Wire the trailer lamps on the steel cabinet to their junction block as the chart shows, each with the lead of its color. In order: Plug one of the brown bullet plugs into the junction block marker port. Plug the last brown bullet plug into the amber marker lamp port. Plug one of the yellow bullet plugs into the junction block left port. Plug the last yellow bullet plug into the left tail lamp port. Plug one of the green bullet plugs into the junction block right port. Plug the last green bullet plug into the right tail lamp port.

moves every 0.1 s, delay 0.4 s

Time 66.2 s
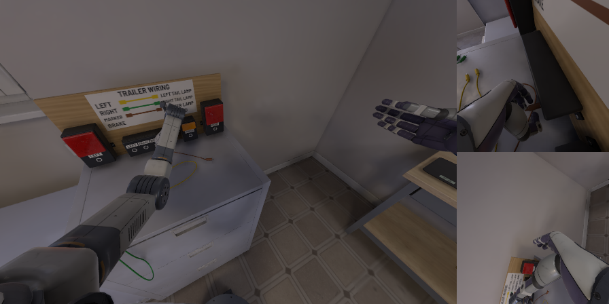C543 R589536328419488557550535579096t515488623i521606624m504606625r487607622l472604602e624600231 L421623399503590544581473551011t518471607i517435608m506456574r490460566l479461559e439598312 E506543

L519492491499531504500e485516486
L522494491500531504500
L523496491501531504500
L524499491501531504500
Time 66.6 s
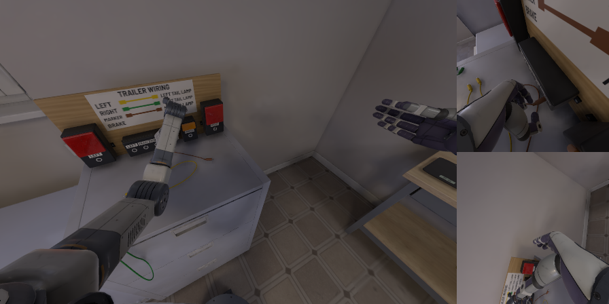C543 R589536328419487557550535579096t515488623i521606624m504606625r487607622l472604602e624600231 L427618396511591541593476528011t518471607i517435608m506456574r490460566l479461559e436604308 E506543

L524500491501531504500
L525502491501532503500
L525504492502531503500
L525506492503531503500e485509486
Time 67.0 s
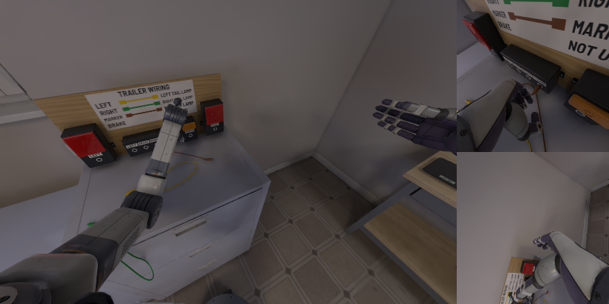C543 R589536328419488557550535579096t515488623i521606624m504606625r487607622l472604602e624600231 L436615392522592533597482485011t518471607i517435608m506456574r490460566l479461559e431610302 E506543

L525507493503531502500e484507487
L523508493503531502500
L522509494504532502500
L521510495504531501500
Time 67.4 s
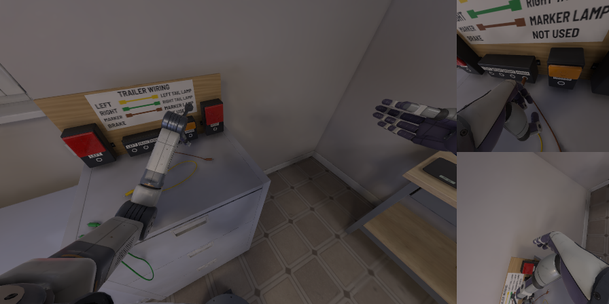C543 R589536328419488557550535579096t515488623i521606624m504606625r487607622l472604602e624600231 L447616388530593524582488444011t518471607i517435608m506456574r490460566l479461559e426614297 E506543

L518511496504531501500
L516512497504530500500
L512511498503527500500
L509510499503522500500
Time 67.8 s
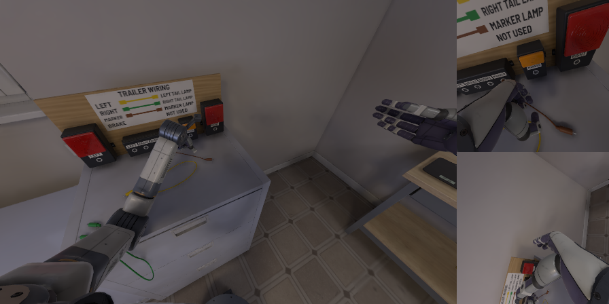C543 R589536328419488557550535579096t515488623i521606624m504606625r487607622l472604602e624600231 L455619385534593515555493417011t518471607i517435608m506456574r490460566l479461559e421616293 E506543

L506509500502514499500
L504509499501507499500
L503506499
L501503500
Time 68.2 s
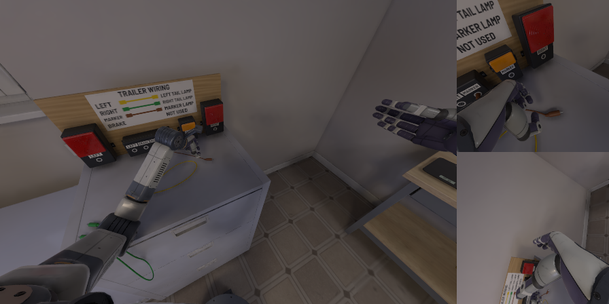C543 R589536328419488557550535579096t515488623i521606624m504606625r487607622l472604602e624600231 L463624383537593504516498401011t518471607i517435608m506456574r490460566l479461559e416616290 E506543

L500502500500500500500
L500501500
hold
hold
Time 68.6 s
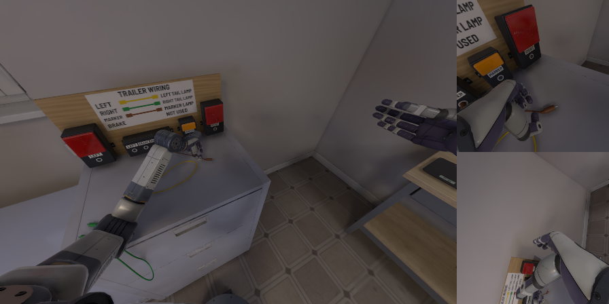C543 R589536328419488557550535579096t515488623i521606624m504606625r487607622l472604602e624600231 L464627383537593501502500400011t518471607i517435608m506456574r490460566l479461559e414617289 E506543

L510502499
L519506497500501500500
L520511498
L513515499500501500500
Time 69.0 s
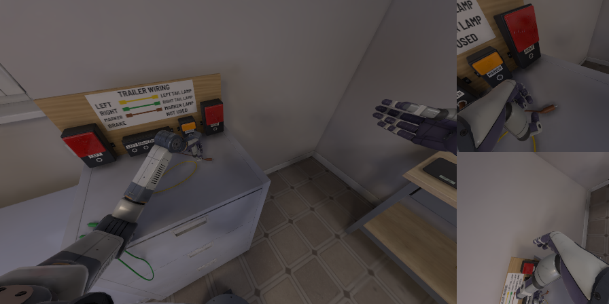C543 R589536328419488557550535579096t515488623i521606624m504606625r487607622l472604602e624600231 L465628383537593501502500400011t518471607i517435608m506456574r490460566l479461559e415617289 E506543

L506516500
L501514500
L499510500
L499508500
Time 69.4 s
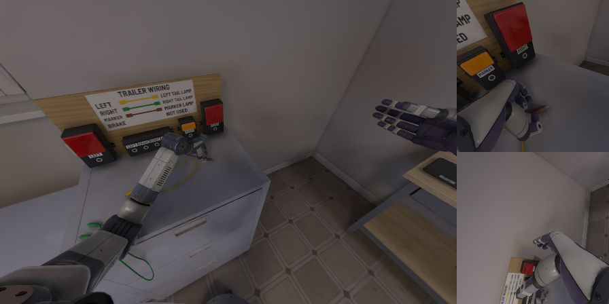C543 R589536329419487557550535579096t515488623i521606624m504606625r487607622l472604602e624600231 L471632382537593501501500400011t518471607i517435608m506456574r490460566l479461559e418618289 E506543

L500505500
hold
Lt499499500
hold
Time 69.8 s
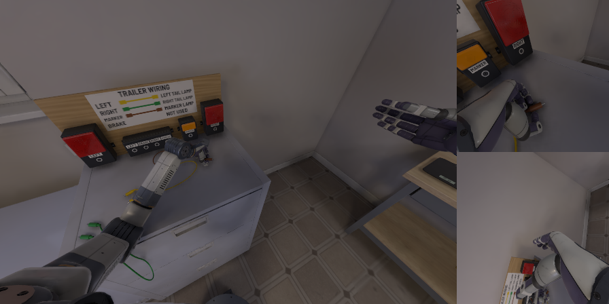C543 R589536328419488557550535579096t515488623i521606624m504606625r487607622l472604602e624600231 L472636382538593501500500400011t518471607i517435608m506456574r490460566l479461559e419620287 E506543

hold
Lt500496500i501505500
hold
Lt500496500i501505500
Li500505500
Lt499498500i500505500
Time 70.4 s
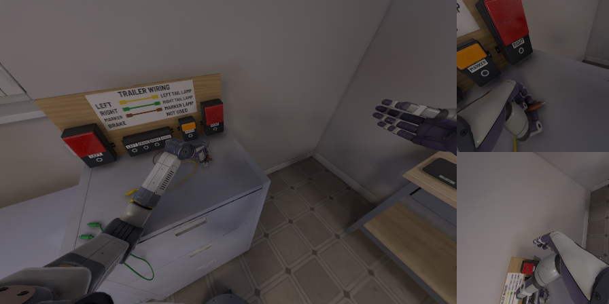C543 R589536329419487557550535579096t515488623i521606624m504606625r487607622l472604602e624600231 L472636382538593501501501400009t518470606i518436608m506456574r490460566l479461559e419620287 E506543

Lt499502500i500501500
Lt500498498i501503498m500500498r500500498l500500499
Lt500494497i501506496m500500497r500500497l500500497
Lt500493497m500500497l501500497
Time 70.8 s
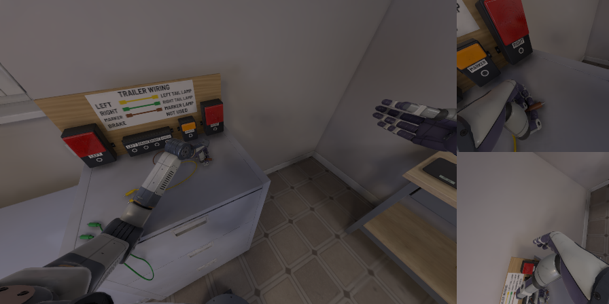C543 R589536329419487557550535579096t515488623i521606624m504606625r487607622l472604602e624600231 L472636382538593501501501400003t518467606i518442608m506456574r490460566l479461559e419620287 E506543

Lt500492497i501508497m500500497r500500497
Lm500500497r500500497l501499498
Lm500500497l500500498
Lm500500497r500500497l500500498
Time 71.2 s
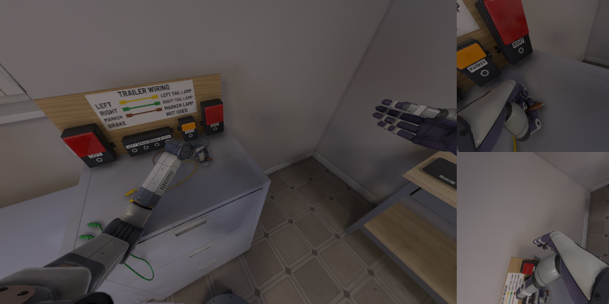C543 R589536329419487557550535579096t515488623i521606624m504606625r487607622l472604602e624600231 L472637382538593501501501400002t518466605i519443607m507456572r490460564l479461557e419620287 E506543

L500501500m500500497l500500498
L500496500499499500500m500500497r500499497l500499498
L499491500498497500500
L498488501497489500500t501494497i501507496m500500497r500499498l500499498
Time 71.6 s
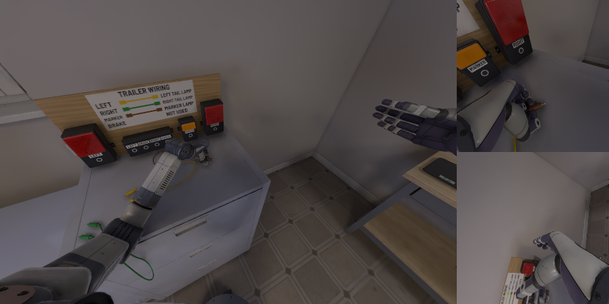C543 R589536329419487557550535579096t515488623i521606624m504606625r487607622l472604602e624600231 L472636382538593501501501400001t518465605i519443607m507456569r490460561l479460555e419620287 E506543

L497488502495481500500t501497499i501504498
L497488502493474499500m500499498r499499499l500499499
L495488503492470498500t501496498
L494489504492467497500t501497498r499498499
